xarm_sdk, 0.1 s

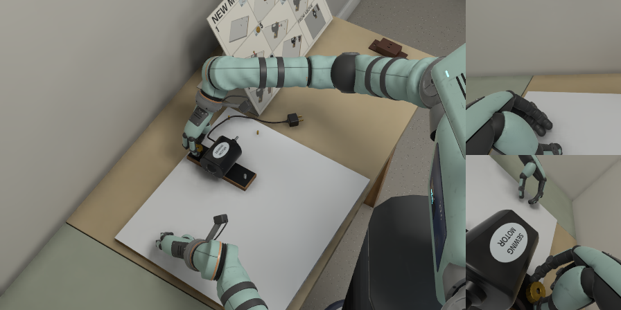R 571 -306 48, 0 1 -100, 64 77 0, 2, tips 2 29 104, 24 51 105, 6 37 63. L 585 -68 33, 6 -62 -78, -100 -8 -2, 20, tips 12 -23 104, 17 -55 105, 3 -56 105. Base. Camera 393 618 1336, 6 -58 -82, -99 -10 0
right.set_servo_cartesian([571.2, -305.6, 48.0, 179.8, -0.4, 140.6])
right.set_gripper_position(26)
right.move_thumb(1.6, 28.7, 104.4)
right.move_index(23.5, 50.8, 105.2)
right.move_middle(5.6, 36.8, 63.3)
left.set_servo_cartesian([585.5, -67.7, 32.7, -178.7, -38.7, -86.5])
left.set_gripper_position(207)
left.move_thumb(12.3, -23.2, 104.2)
left.move_index(17.4, -55.0, 105.2)
left.move_middle(3.4, -55.9, 105.2)
base.move(0.0, 0.0, 0.0)

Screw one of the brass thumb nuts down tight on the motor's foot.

right.set_servo_cartesian([573.0, -305.9, 46.1, 179.9, -0.5, 140.5])
right.set_gripper_position(0)
right.move_thumb(14.8, 40.5, 102.0)
right.move_index(17.5, 38.8, 100.2)
right.move_middle(5.6, 36.8, 64.1)
left.set_servo_cartesian([586.1, -67.1, 19.8, -180.0, -38.4, -85.5])
left.set_gripper_position(314)
left.move_thumb(12.3, -23.1, 104.2)
left.move_index(17.3, -55.2, 105.3)
left.move_middle(-1.5, -75.9, 110.2)
